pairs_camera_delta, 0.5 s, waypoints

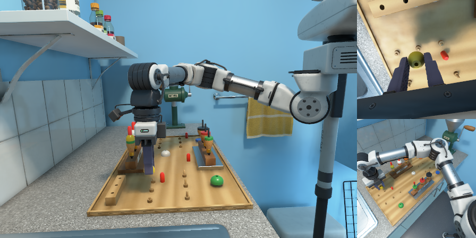R -74 121 573, 2 98 18, -2 -18 98, 26. Base. Camera 299, -3 -98 -19

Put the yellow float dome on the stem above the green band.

position x=+130 y=-112 z=+114 rotation rx=+0.3 ry=+0.0 rz=-0.4 grip=-10 | base forward=+0 left=+0 turn_left=+0.0
